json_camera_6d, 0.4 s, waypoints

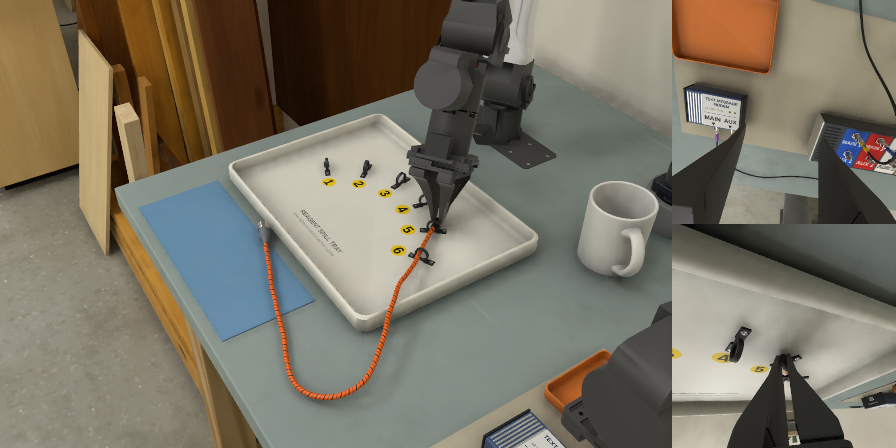R 141 -13 975, -19 96 22, 90 26 -35, 8. L 276 190 556, 1 76 65, 51 55 -66, 75. Camera 1472, -3 -77 -63
{"right": {"position": [0.141, -0.013, 0.975], "rotation": [0.388, -0.129, 0.913, 0.902, 0.256, -0.347], "gripper": 0.008}, "left": {"position": [0.276, 0.190, 0.556], "rotation": [0.857, -0.341, 0.386, 0.515, 0.552, -0.656], "gripper": 0.075}}

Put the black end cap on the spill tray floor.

{"right": {"position": [0.144, -0.021, 0.982], "rotation": [0.394, -0.126, 0.910, 0.899, 0.260, -0.353], "gripper": 0.000}, "left": {"position": [0.276, 0.190, 0.556], "rotation": [0.857, -0.341, 0.386, 0.514, 0.552, -0.656], "gripper": 0.075}}
